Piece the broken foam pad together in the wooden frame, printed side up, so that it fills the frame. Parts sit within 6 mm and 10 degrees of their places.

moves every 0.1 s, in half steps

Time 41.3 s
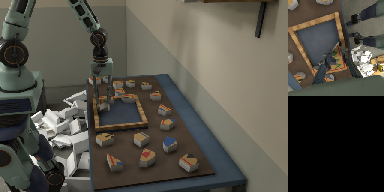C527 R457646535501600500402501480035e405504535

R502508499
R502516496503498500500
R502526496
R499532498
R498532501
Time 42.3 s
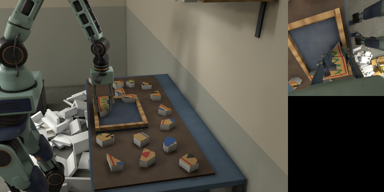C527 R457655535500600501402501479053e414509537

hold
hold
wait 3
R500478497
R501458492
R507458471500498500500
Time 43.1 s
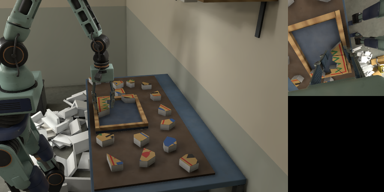C527 R457651534501600501402501479058e410506535

R514470444500498500497
R524484412500496500500
R529494392500496500500
R530500382498496501500
R532502378498494501500
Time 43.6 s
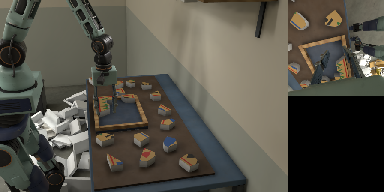C527 R463646513500600502403501476055e413506525

R532502378500494500500
R530500379499494498500
R530500379497494500500
R532502378497496500500
R533508377499496498500
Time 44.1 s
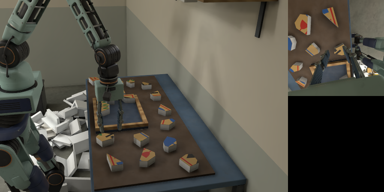C527 R472646476500600501404500471055e424512511

R531516381499494498500
R529524387
R527528398497496500500
R519526426
R511520456499498498500
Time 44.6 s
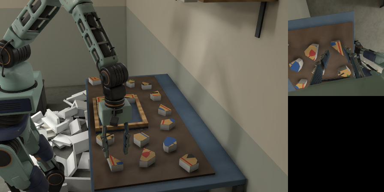C527 R479652448499600501406500467055e434524495

R506510481
hold
hold
hold
R499516498
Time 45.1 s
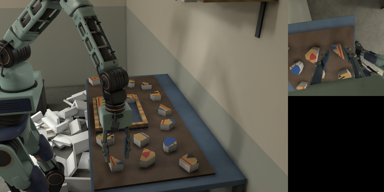C527 R480654445500600501406500466055e435526493

R498530497
R499526498
R500514500
hold
R500502500499500498471
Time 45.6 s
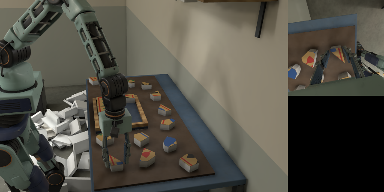C527 R479659445500600500406500466055e436528491

hold
hold
hold
hold
hold
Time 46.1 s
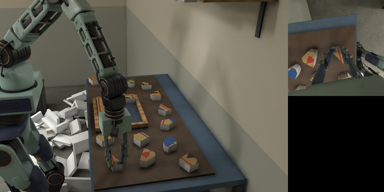C527 R479659445501600500406501466035e436528492

R498496501
R500468500
R500440503500498500500
R501434516500490500500
R502444535501480502500
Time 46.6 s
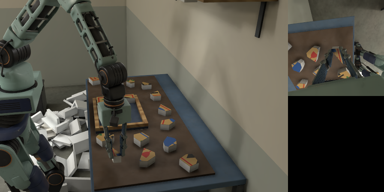C527 R479649446501600500407501463029e432522495

R504458565501462502500
R505472594501446502500
R503486613500436500500
R505498619500432500500
R506500620501430502500
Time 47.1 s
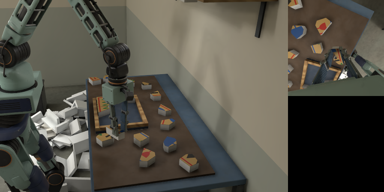C527 R481642472501600500436501423029e424513505

R507500622501430502500
R506504620500430500500
R505508623501430502500
R504510614501434502500
R505514601503442500500
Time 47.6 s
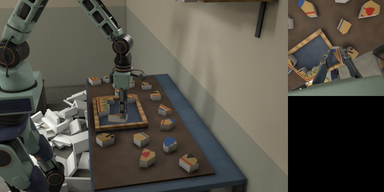C527 R482644505500600500497500400029e422511515

R503512574502458499500
R502510545502474499500
R500504522502488499500
hold
R500500500501500502500
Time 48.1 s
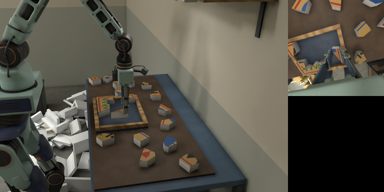C527 R483646516500600500520500402029e423512518

hold
hold
R502506499500496500500
R503514498502492499500
R503526498
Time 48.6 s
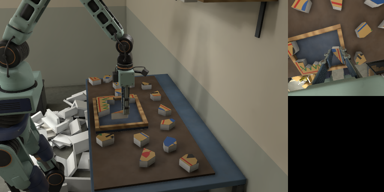C527 R483647516500600501523501403029e424513517

R499534498500498500500
R500532500
R500528500
R502518499
R500510500500500500519
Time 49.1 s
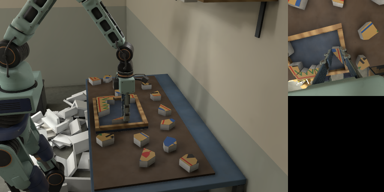C527 R484655516500600501524501403029e429516516

R500502500
hold
hold
hold
hold
R498478497
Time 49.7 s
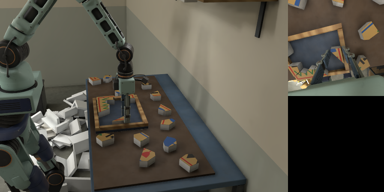C527 R484655516500600501524501403048e429516516

R496458491500504500500
R485456471500512500500
R472470449500522500521
R458492422500532500500
R449510402498542501500
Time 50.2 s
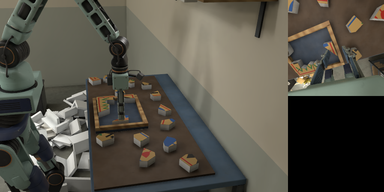C527 R478647505501600501508501400055e421510513

R446524399498544501500
R451528405500540500500
R463526433500528500500
R477520457498516501500
R491510484498506501500
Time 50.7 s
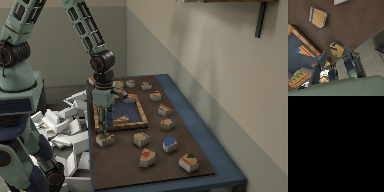C527 R466653483500600501478501403069e421511504

hold
R500500500
hold
R500504500
R500516500
R500530500
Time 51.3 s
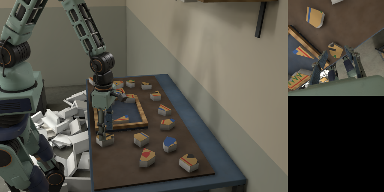C527 R466655483500600500477500403069e422512504

R500526500
R500516500
hold
R500502500500500500466
hold
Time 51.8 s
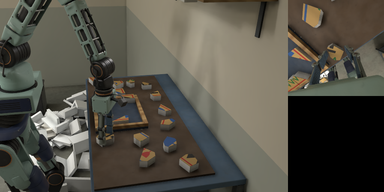C527 R466659483500600500477500403068e425514503

hold
hold
hold
hold
R500496500
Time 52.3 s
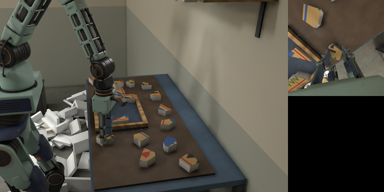C527 R466659483500600500477500403045e425514503

R500470500
R500442503
R500432517500492500500
R504442537500482500500
R506458569500468500500
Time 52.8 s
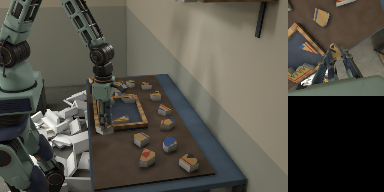C527 R466646487501600500483500401038e415508507

R508472599498454501495
R509488621498444501500
R510498630501440502500
R510504630503440500500
R510508630503442500500
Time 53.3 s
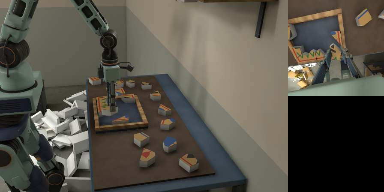C527 R469642519500600499534499406037e412506518

R509512621502444499500
R509514611502450499500
R507512580503464500500
R504508548503478500500
R502504520502490499500
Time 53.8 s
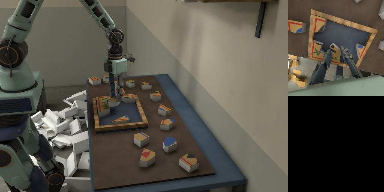C527 R471646544500600500568500426037e417509525

hold
hold
hold
R498506501502498499500
R498514501503496498500
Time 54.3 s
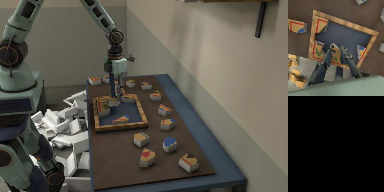C527 R471646545501600500569500428037e418509525

R498526501
R500532500
R500532500
R500526500
R500518500
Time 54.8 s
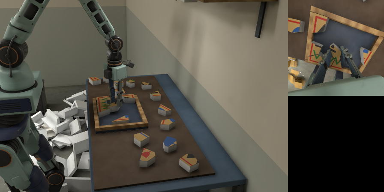C527 R471654545501600501570500428037e423512526

R500508500499500498525
hold
R500500500
hold
hold
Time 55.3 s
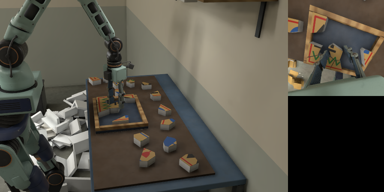C527 R471655545502600501570499428062e423513527

hold
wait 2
R500480503
R497460509500502500500
R491458533500508500500
R486468564501516502509
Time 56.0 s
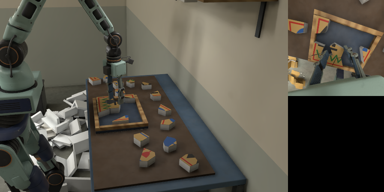C527 R470648548502600501568499427062e418509527

R479484595500524503500
R472496617498530501500
R468500629498534501500
R469500634500536500500
R471500630502534499500
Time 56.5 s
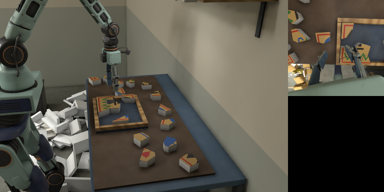C527 R463646580501600500544499410071e415511544

R470502631503534500500
R470502631501536502500
R471502630500534500500
R470508631502534499500
R471514630503534500500
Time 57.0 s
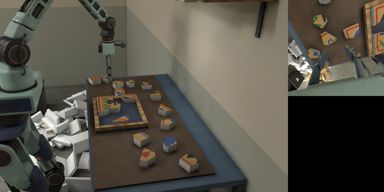C527 R454647616501600500513500401071e411520565

R473524622503532500500
R475530608502528499500
R482526579502520499500
R490518548502512499500
R498508521
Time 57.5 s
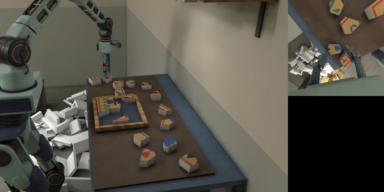C527 R449653641500600499490500400071e409534581

R499502506
R500500500503500500500
hold
R502504499
R500518500
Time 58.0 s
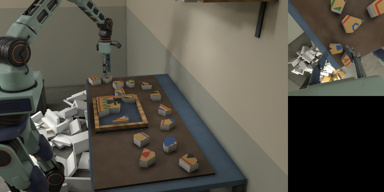C527 R448654642500600501490501401071e409534581

R500530500
R500526500
R500514500
R499506498
R500502500500500500464
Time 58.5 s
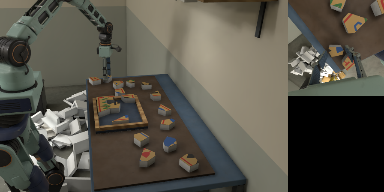C527 R448659642500600501490501401071e410537582

R500500500
hold
hold
hold
hold
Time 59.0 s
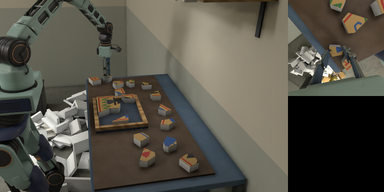C527 R448659642500600501490501401050e410537582

R500496500
R500470500
R502442499
R504432485
R510442466
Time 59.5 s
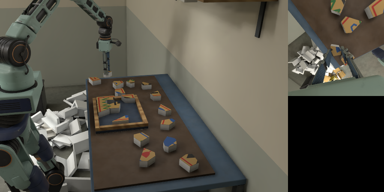C527 R449649640500600501490501401038e408531578

R522458434500498500496
R531474408
R537486389498496501500
R538494380
R539500375498496501500
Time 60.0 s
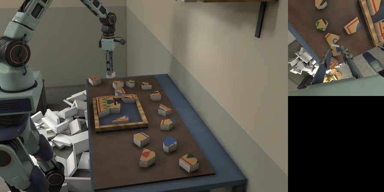C527 R457642615501600501492501400038e410518563

R539500378
R539500378498496501500
R539500378
R539500378497496500500
R540500379
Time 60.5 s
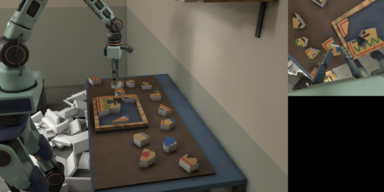C527 R468642581500600501496501400038e414512547

R541504377500498500500
R540506379500496500500
R536510387
R532514399497498500500
R525514427
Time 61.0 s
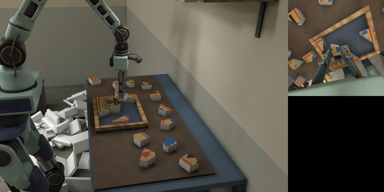C527 R478644550500600501499501400038e419511534

R515510455
R507504478
R501500494500498500500
hold
R500500500500500500500
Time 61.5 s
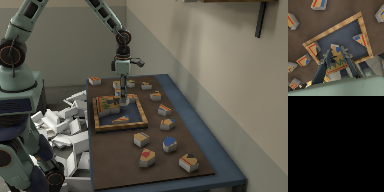C527 R480646543500600500500500400038e421512531

hold
R498506501500498500500
R500514503502494499500
R500526503
R500534500
R500534500
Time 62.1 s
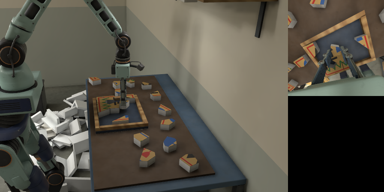C527 R480650543500600501502501400038e424514532

R500526500499500498500
R500518500
R500508500500500500525
hold
hold
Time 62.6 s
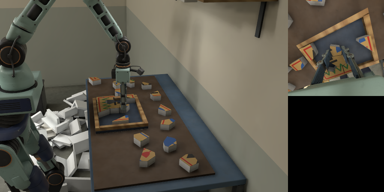C527 R480655543501600501502501400050e426516533

hold
hold
hold
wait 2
R503480500
R508460501500504500500
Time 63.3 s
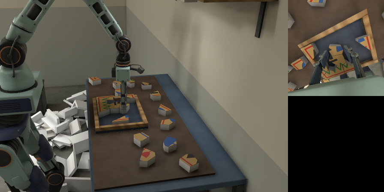C527 R480652543501600501502501400063e425515532

R528456502500516500500
R553468502500530500490
R581486504500546500500
R602498507500558500500
R612508507500562500500
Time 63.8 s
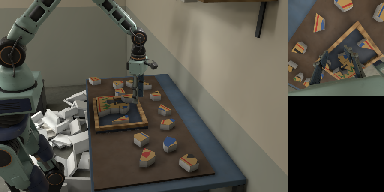C527 R500646545500600500463501407063e430519535

R615516508500562500500
R609524507500560500500
R597528506500554497500
R570526502499538496500
R542518500500522497500
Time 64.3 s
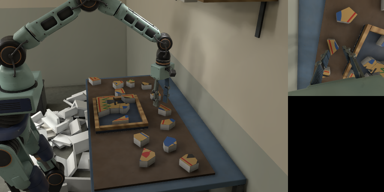C527 R524653546499600500426500433053e446540541

R520508501500512497500
R506502498500504497500
R500500500
hold
R500502500
